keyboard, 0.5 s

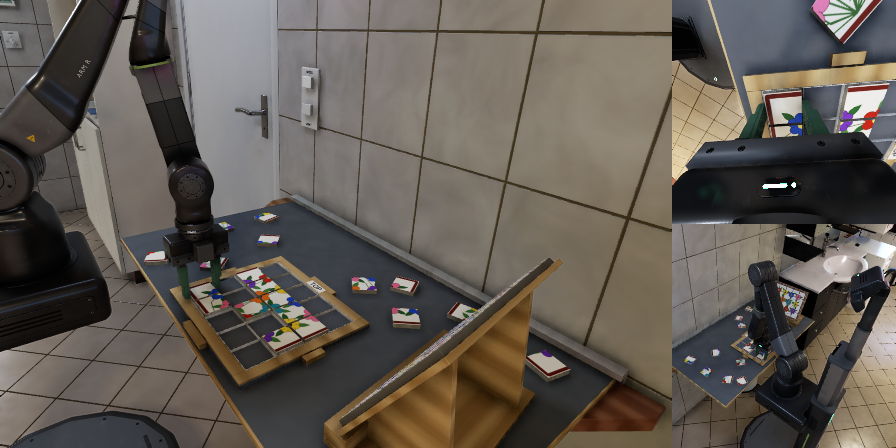R -252 463 725, 0 100 0, 79 0 61, 51. Base. Camera 500, 2 40 92, 100 -4 0

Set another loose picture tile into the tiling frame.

> d1 r4 z15
